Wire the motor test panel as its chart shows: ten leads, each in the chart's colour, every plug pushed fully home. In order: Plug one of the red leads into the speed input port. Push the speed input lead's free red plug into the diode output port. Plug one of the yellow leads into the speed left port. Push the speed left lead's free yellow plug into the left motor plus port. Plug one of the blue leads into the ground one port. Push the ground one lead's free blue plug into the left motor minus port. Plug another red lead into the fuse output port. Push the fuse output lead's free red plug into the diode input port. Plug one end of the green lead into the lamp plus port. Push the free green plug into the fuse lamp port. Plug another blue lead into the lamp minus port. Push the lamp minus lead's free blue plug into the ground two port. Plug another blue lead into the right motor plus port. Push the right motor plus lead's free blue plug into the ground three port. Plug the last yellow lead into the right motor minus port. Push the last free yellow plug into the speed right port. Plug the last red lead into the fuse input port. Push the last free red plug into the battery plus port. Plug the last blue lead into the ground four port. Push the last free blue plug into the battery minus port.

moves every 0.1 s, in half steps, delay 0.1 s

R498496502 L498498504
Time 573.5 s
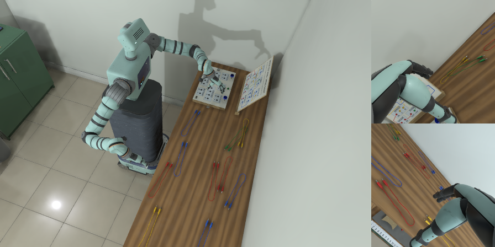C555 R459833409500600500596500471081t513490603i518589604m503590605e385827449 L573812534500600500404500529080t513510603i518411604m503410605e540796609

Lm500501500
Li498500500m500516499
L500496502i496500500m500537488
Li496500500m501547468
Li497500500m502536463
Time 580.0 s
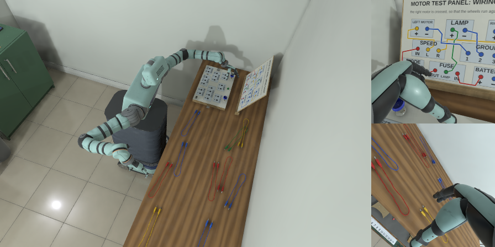C555 R459847402494599486595502470081t513490603i518589604m503590605e379831442 L624869620517573433404499474061t513511603i513411604m505463563e523850662

R496532502e506530515 L496528500e501530510
R496522500500500498500e504522515 L496518502e501522508
R496512500e501506512 L496506502e502510504
R494502501e499496508 L496498502498502498500e500502502
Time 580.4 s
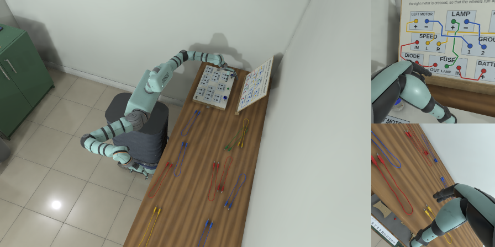C555 R458853402494599486595501470081t513490603i518589604m503590605e380838446 L624875620518573434404499474061t513511603i513411604m505463563e523856664

Re500494502 L496496500
L496498500500500500500
L498500500
hold
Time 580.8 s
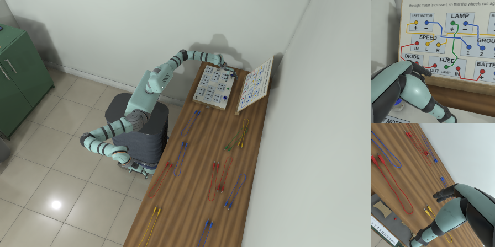C555 R458853402495599486595501470081t513490603i518589604m503590605e380837447 L623874620518572433403500474061t513511603i513411604m505463563e523855665

hold
B500493494
B500481482
B500467469
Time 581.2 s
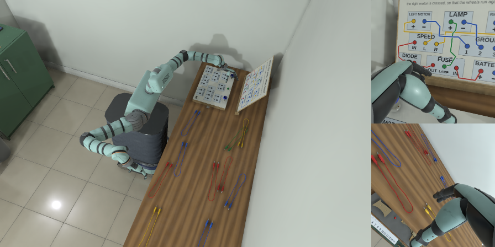C555 R455852401494599486595501468081t513490603i518589604m503590605e379837447 L624875616517572432403500476061t513511603i513411604m505463563e523855663

B500455458
B500447450
B500443446
B499443446
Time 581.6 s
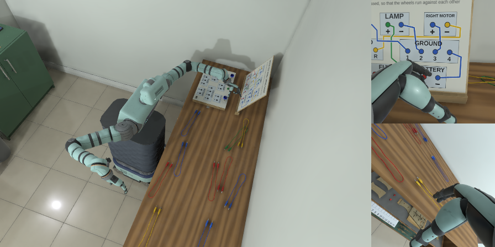C555 R427854378492599487590501456081t513490603i518589604m503590605e360837437 L624874569508572431401500489061t513511603i513411604m505463563e530855634

B499446449
B500453455
B500464466
B500478479
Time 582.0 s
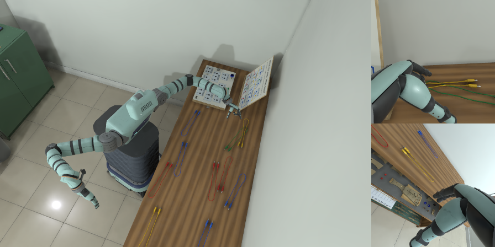C555 R394854361491599489582501443081t513490603i518589604m503590605e336837429 L616874520498572431400500504061t513511603i513411604m505463563e534855597

B501490490
B503491491
B507481482
B511467470
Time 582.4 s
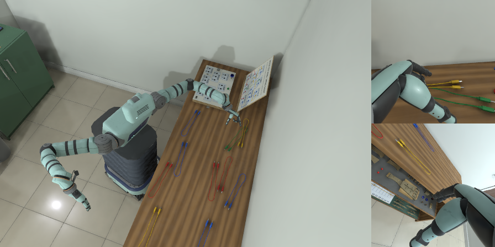C555 R386852359490599488579501439081t513490603i518589604m503590605e328837427 L615875508494571430400500508061t513511603i513411604m505463563e535856585

B514456461
B516449454
B517446450
B517446450
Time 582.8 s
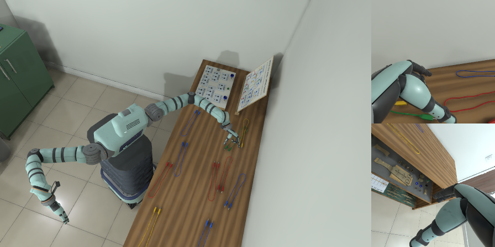C555 R359854342489599491571501430081t513490603i518589604m503590605e313837419 L605874460486572433402500521061t513511603i513411604m505463563e537855553

B516449453
B514457459
B511467469
B507479481
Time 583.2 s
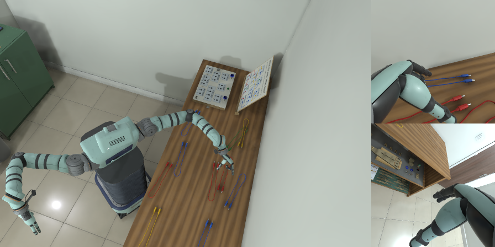C555 R330854331488599492561501421081t513490603i518589604m503590605e294837414 L590874415477572435406500534061t513511603i513411604m505463563e534855514

B503491492
hold
hold
hold
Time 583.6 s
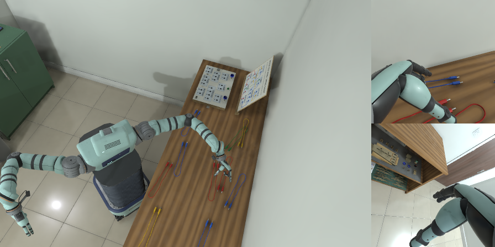C555 R325853330487599492559501419081t513490603i518589604m503590605e289837413 L587875408475572435407500536061t513511603i513411604m505463563e533855504

hold
hold
hold
hold
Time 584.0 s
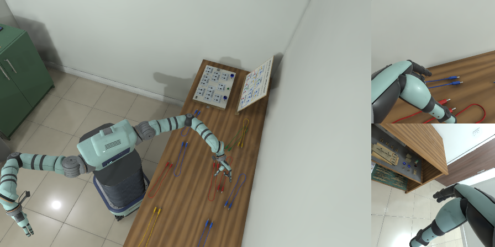C555 R325853330487599492559501419081t513490603i518589604m503590605e289837413 L587874408475572435407500536061t513511603i513411604m505463563e533855504

L501516506t500497501i500503501
L501536508t500492501i500508501
L501554510t500489497i500511496
L503564510500498500500t500488492i500513490
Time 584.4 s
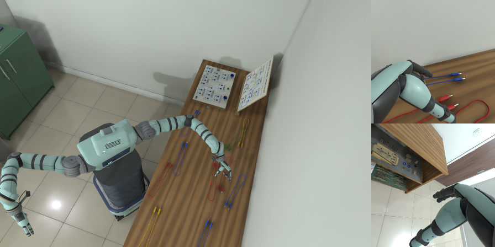C555 R325853330487599492559501419081t513490603i518589604m503590605e289837413 L588880409475572435407500536052t513505604i513417605m505463563e532858504

L503554510t500489488i500511487
L501536508t500490489i500510491
L499516506t501488493i501510495
L498502502t501489497i501510499
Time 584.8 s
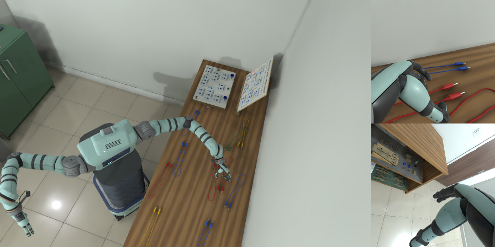C555 R325853330487599492559501419081t513490603i518589604m503590605e289837413 L588891411475572435407500535030t513491593i513433592m505463563e531864505

Lt501491499i501505500
Lt500497499i500505500
hold
hold
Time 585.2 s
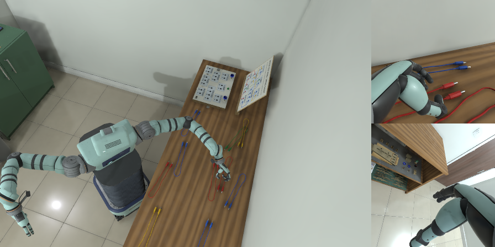C555 R325853330487599492559501419081t513490603i518589604m503590605e289837413 L588892410475572435406500535016t514481591i514441592m505463563e531865505

L498494502t500499500
Lt500497500
L498494502t500500499i500502499
Lt500495499i501506498m500500498
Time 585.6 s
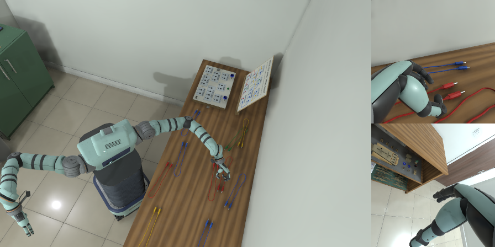C555 R325853330487599492559501419081t513490603i518589604m503590605e289837413 L588891411475572435406500535014t514480590i514442592m505463563e531864505

Lt500499500i500499500m500500499
Li500498501m500500501
L498508502m500500501
L494528499498496500500
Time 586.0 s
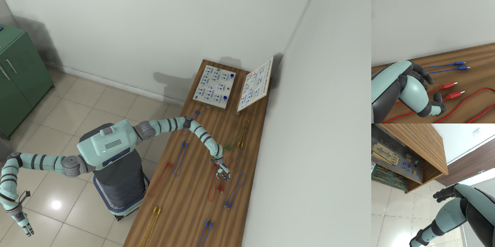C555 R325853330487599492559501419081t513490603i518589604m503590605e289837413 L588891411475572435406500535013t514479590i514443591m505463562e531864505

L492538495
L493532491500498500500
L495524493
L496518498
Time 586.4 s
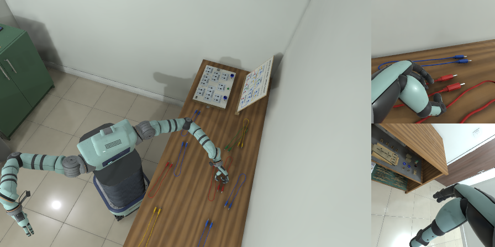C555 R325853330487599492559501419081t513490603i518589604m503590605e289837413 L587899409477572434406500533013t514479590i514442592m505463562e530868505

L498512500
hold
hold
Lt500500501
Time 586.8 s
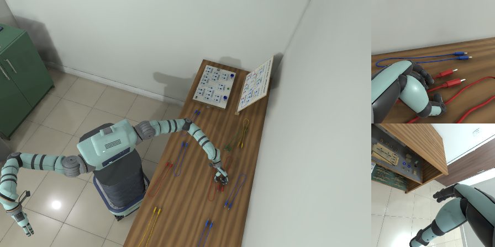C555 R325853330487599492559501419081t513490603i518589604m503590605e289837413 L587901409477572434406500534013t514479590i515442592m505463562e530870504

hold
Li499500500
L498496500
L498492498
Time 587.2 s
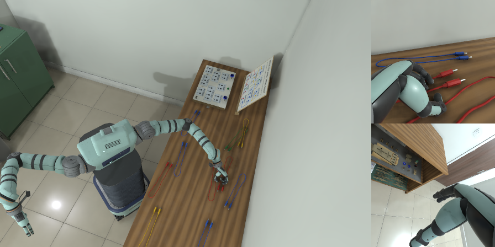C555 R325853330487599492559501419081t513490603i518589604m503590605e289837413 L587901409477572434406500534013t514479591i514442592m505463562e530870504

L495488487
L491488475
L486492466
L484494462
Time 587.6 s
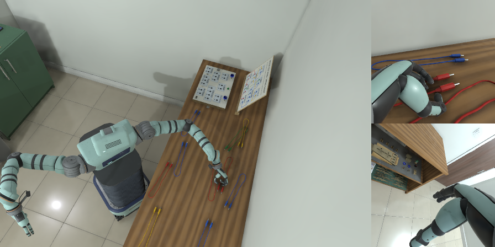C555 R325853330487599492559501419081t513490603i518589604m503590605e289837413 L586900404477572434406500533013t514479591i514442592m505463562e530870502

L487498472
L495506491
L498508502
Li500499500
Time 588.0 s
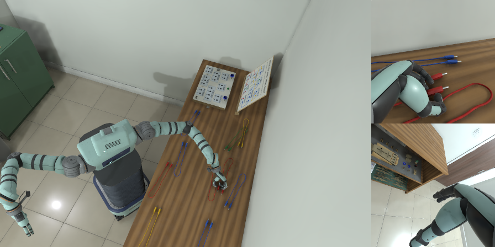C555 R325853330487599492559501419081t513490603i518589604m503590605e289837413 L584900400477572434406501533013t514479591i514443591m505463562e531871499

hold
hold
hold
hold
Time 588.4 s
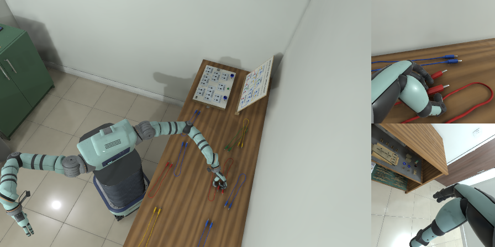C555 R325853330487599492559501419081t513490603i518589604m503590605e289837413 L584901400477572434406501533013t514479591i514442591m505463562e531872499

Lt500495500i500504501
hold
hold
Lt501498499i501505500
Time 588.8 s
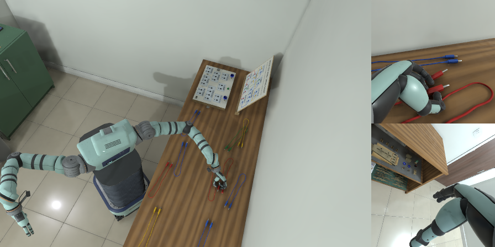C555 R325853330487599492559501419081t513490603i518589604m503590605e289837413 L584901400477572434406501533008t514475591i515445592m505463562e531872499

Li501505500
Lt500499499i500505500
Lt500498500i500505500
Lt500497500i500505500
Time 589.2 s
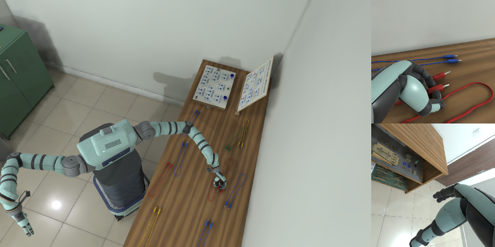C555 R325853330487599492559501419081t513490603i518589604m503590605e289837413 L584901400477572434406501533004t515473590i515451591m505463562e531872499

Lt500499500i500502500
Lt501492497i502508496m500500499
Lt502484491i503516490m500500498
Lt503478486i505521484m500500497
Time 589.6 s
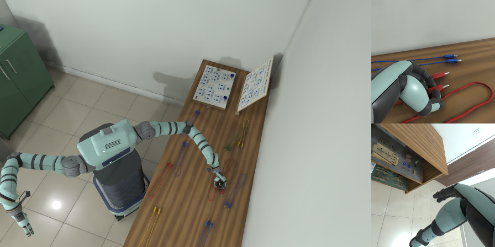C555 R325853330487599492559501419081t513490603i518589604m503590605e289837413 L584901400477572434406500533001t515472591i516453592m505463561e531872499

Lt503477485
Li504521483m500500497
hold
L500500502t503478486i505521484m500500497
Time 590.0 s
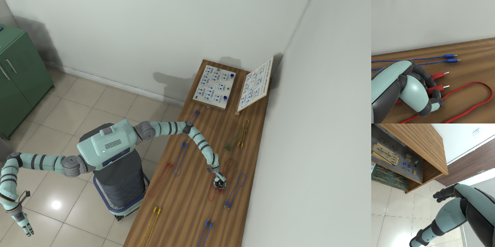C555 R325853330487599492559501419081t513490603i518589604m503590605e289837413 L584901400477572434406500533001t515472591i516453592m505463557e531872499

Lt503477485i505521483
Lt503476484i505522482m500500498
Lm500500498
Lt504476484
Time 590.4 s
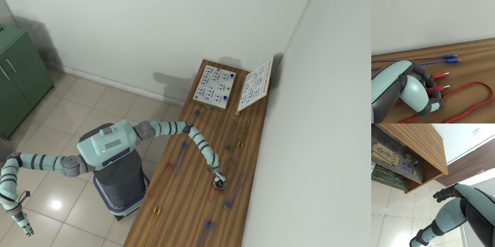C555 R325853330487599492559501419081t513490603i518589604m503590605e289837413 L584901400477572434406500533001t514472591i515453593m505463555e531872499

hold
Lm500499499
hold
L500496502
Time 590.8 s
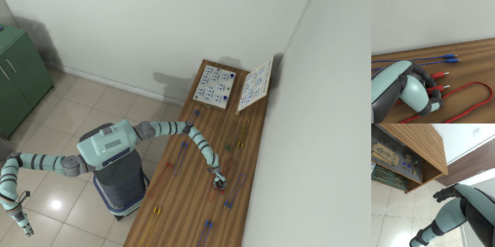C555 R325853330487599492559501419081t513490603i518589604m503590605e289837413 L584901400477572434406500533001t515472591i515453593m505463553e531872499

L498478502
L496452500t503478485i505521483
L492424495t502482489i504518487m500500499
L485402488t502486493i503514491m500499498
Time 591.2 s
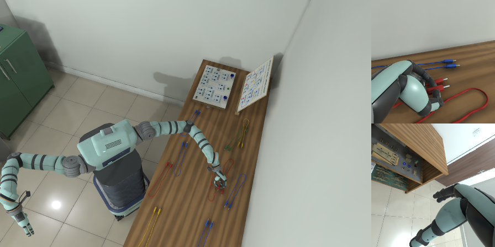C555 R325853330487599492559501419081t513490603i518589604m503590605e289837413 L583894399477572434406500533001t514471591i515453593m505462553e532869499

L478394479496502502500t502488494i503513492m500500499
L471392473489506505500t502487493i503514491
L464396466487506505500t502484491i504516489m500500501
L458402461487506505500t502482489i504517487m500500501
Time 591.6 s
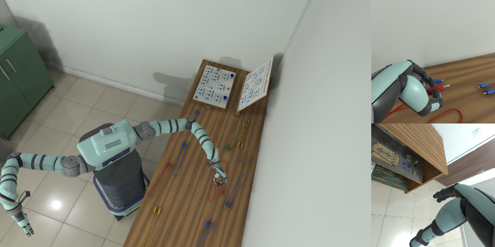C555 R325853330487599492559501419081t513490603i518589604m503590605e289837413 L578871394474568432407500536001t515472591i515453593m505462552e535858498

L454406459485508506500t503480487i505519485
L453408455483508506500t503478485i505521483
L447412452483506506500t504476483i506522481
L445414450483506508500
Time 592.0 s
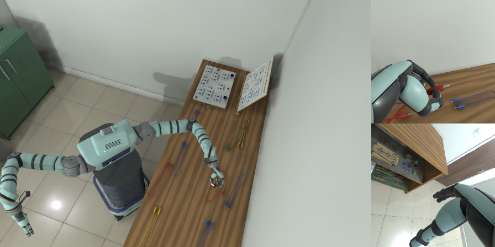C555 R325853330487599492559501419081t513490603i518589604m503590605e289837413 L568850383468559426408500540001t515472591i515453593m505462552e537853492

L445418448483508508500
L449424450485508506500
L458440463487506505500
L470460477492504503500
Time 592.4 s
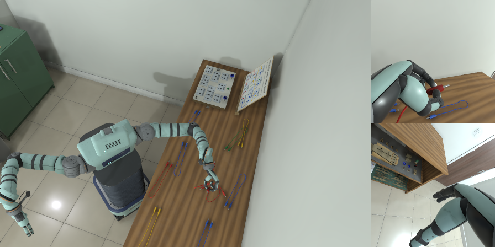C555 R325853330487599492559501419081t513490603i518589604m503590605e289837413 L556833372461549422411500545001t515471591i515453593m505462552e539850481

L487478491
Lt503478485i505521483
L500498502498500502500t502482489i504518487m500500499
Lt501486492i503514490
